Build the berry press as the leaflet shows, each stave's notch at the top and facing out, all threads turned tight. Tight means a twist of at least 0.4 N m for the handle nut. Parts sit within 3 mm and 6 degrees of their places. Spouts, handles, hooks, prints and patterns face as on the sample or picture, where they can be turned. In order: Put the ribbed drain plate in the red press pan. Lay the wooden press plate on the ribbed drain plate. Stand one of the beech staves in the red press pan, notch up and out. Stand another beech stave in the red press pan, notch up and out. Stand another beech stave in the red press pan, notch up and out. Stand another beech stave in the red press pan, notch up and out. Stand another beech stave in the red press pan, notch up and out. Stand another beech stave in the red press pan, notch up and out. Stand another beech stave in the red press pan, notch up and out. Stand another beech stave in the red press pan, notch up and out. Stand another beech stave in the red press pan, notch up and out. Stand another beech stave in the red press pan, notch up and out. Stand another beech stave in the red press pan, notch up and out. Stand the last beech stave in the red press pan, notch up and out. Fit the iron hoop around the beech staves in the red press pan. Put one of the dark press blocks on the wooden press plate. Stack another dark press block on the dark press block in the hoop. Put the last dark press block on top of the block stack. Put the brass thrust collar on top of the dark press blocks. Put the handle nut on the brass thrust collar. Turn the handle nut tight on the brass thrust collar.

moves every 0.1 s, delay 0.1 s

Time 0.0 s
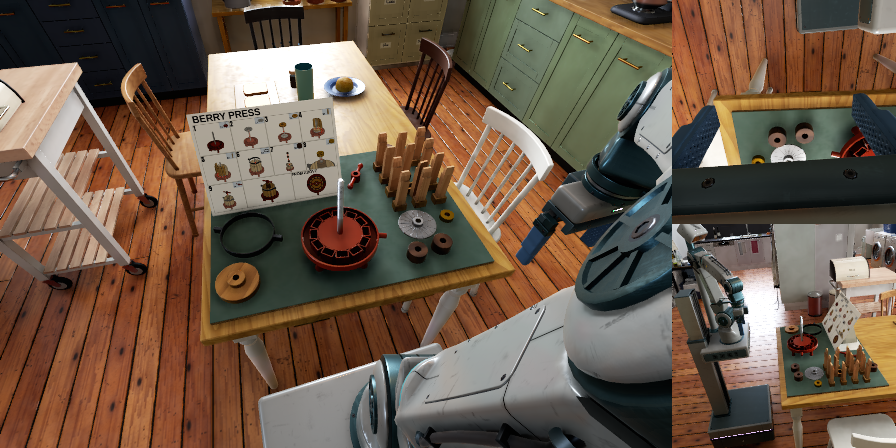C549 R580603322500600500404500472110e528520256 E484549

hold
B500500498
B500500491
B500500481
B500500470
B500500461
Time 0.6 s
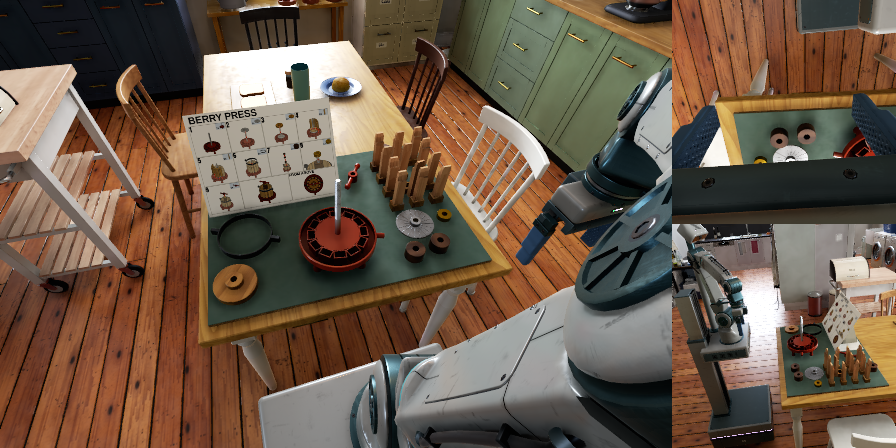C549 R580603322500600500404500472110e528520256 E484549

B500500452
R501500499 B500500444
B500500437
B500500431
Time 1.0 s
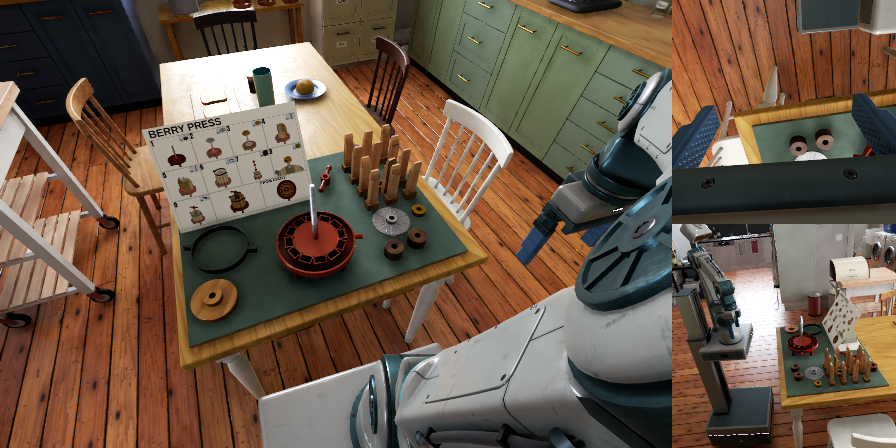C549 R580603322500600500404500472110e528520256 E484549

B500500426
B500500421
B500500416
B500500413
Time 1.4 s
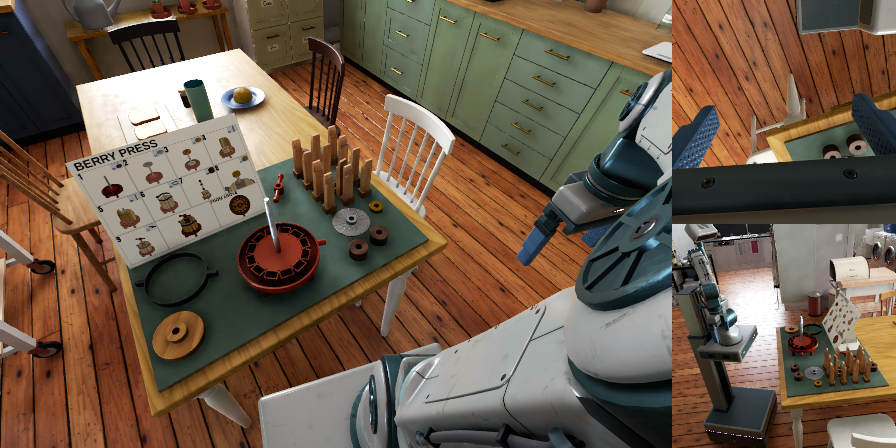C549 R580603322500600500404500472110e528520256 E484549

B500500411
B500500412
B500500412
B500500414
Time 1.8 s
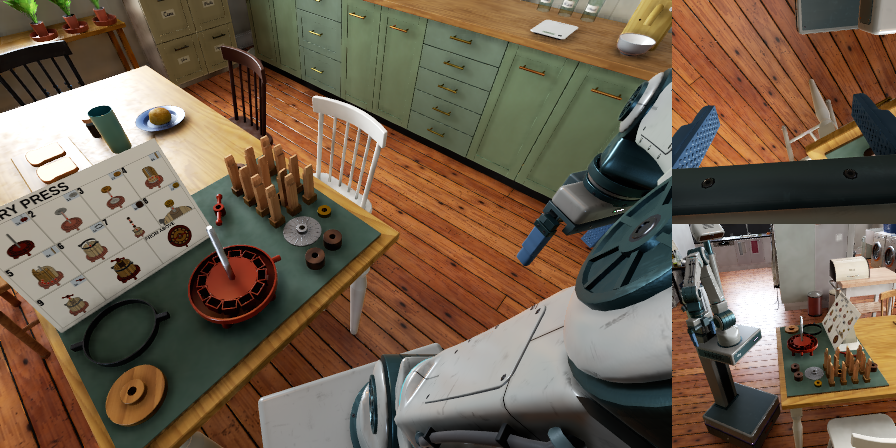C549 R580603322500600500404500472110e528520256 E484549

B500500416
B500500421
B500500426
B500500432
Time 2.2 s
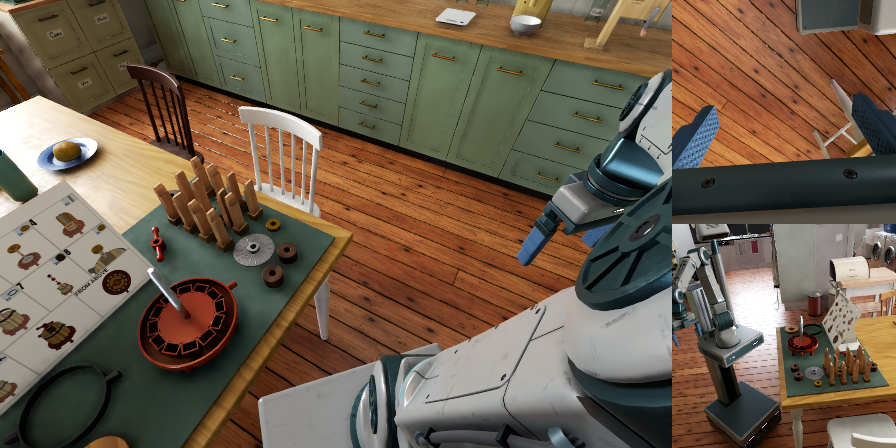C549 R580603322500600500404500472110e528520256 E484549

B500500439
B500500447
B500500455
B500500464
